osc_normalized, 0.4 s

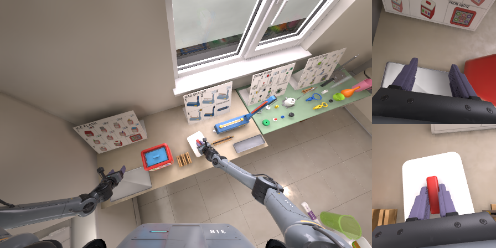R 439 -108 66, 56 30 -77, 48 -88 0, 22. L 229 442 209, 50 18 -85, 34 -94 0, 63. Base. Head 0 69. Camera 216 0 1073, 36 0 -93, 0 -100 0

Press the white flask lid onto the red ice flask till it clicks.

[-0.097, 0.262, 0.502, 0.000, 0.006, 0.285, 1.00, 0.000, 0.000, 0.000, 0.000, 0.000, 0.000, -0.33, 0.000, 0.000, 0.000, 0.000, 0.000]
